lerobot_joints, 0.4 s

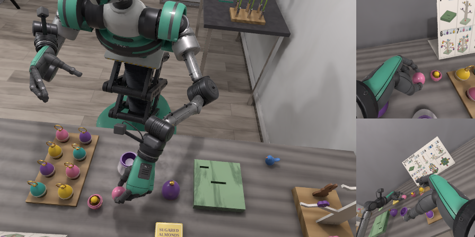R joints 52 23 -19 137 30 -79 97, 537 -32 250, 36 87 -33, 93 -37 2, 96, tips 15 -12 123, 21 106 124, 4 106 125, -13 107 122, -28 104 102. L joints 76 36 -36 78 51 -68 50, 744 209 80, 15 -48 -86, -95 -30 0, 17, tips 15 -23 124, 24 -67 125, 6 -43 65, -10 -41 58, -21 -40 53. Torso joints 115. Camera 979 367 750, -63 -7 -77, -21 97 9
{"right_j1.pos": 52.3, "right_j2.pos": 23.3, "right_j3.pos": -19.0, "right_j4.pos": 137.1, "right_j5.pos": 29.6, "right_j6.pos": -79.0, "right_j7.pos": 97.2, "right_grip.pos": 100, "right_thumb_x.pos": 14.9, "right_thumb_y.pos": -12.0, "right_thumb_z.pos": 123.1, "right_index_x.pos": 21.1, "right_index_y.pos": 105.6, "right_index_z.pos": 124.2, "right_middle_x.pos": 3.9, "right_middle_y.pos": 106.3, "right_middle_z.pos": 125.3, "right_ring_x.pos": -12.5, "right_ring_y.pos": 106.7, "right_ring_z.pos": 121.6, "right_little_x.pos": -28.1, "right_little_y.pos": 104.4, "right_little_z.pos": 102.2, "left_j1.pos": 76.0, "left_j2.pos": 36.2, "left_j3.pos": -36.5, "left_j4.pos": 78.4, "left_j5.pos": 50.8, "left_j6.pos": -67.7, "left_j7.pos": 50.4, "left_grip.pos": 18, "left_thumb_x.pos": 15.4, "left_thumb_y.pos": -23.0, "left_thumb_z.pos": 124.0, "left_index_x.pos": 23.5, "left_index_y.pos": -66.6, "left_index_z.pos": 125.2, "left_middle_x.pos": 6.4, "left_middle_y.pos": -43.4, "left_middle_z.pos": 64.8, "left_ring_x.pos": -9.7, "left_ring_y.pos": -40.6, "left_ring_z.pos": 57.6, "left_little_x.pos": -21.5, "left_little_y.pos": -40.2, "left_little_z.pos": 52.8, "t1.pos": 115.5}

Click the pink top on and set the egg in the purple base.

{"right_j1.pos": 52.3, "right_j2.pos": 23.3, "right_j3.pos": -19.0, "right_j4.pos": 137.2, "right_j5.pos": 29.6, "right_j6.pos": -79.1, "right_j7.pos": 97.2, "right_grip.pos": 100, "right_thumb_x.pos": 14.9, "right_thumb_y.pos": -12.0, "right_thumb_z.pos": 123.1, "right_index_x.pos": 21.1, "right_index_y.pos": 105.6, "right_index_z.pos": 124.2, "right_middle_x.pos": 3.9, "right_middle_y.pos": 106.3, "right_middle_z.pos": 125.3, "right_ring_x.pos": -12.6, "right_ring_y.pos": 106.7, "right_ring_z.pos": 121.6, "right_little_x.pos": -28.1, "right_little_y.pos": 104.3, "right_little_z.pos": 102.2, "left_j1.pos": 78.1, "left_j2.pos": 32.1, "left_j3.pos": -39.3, "left_j4.pos": 80.0, "left_j5.pos": 39.6, "left_j6.pos": -71.9, "left_j7.pos": 65.6, "left_grip.pos": 0, "left_thumb_x.pos": 15.6, "left_thumb_y.pos": -30.0, "left_thumb_z.pos": 124.3, "left_index_x.pos": 15.1, "left_index_y.pos": -65.5, "left_index_z.pos": 125.5, "left_middle_x.pos": 6.4, "left_middle_y.pos": -43.7, "left_middle_z.pos": 74.1, "left_ring_x.pos": -9.7, "left_ring_y.pos": -40.0, "left_ring_z.pos": 66.1, "left_little_x.pos": -21.6, "left_little_y.pos": -39.5, "left_little_z.pos": 59.2, "t1.pos": 115.5}
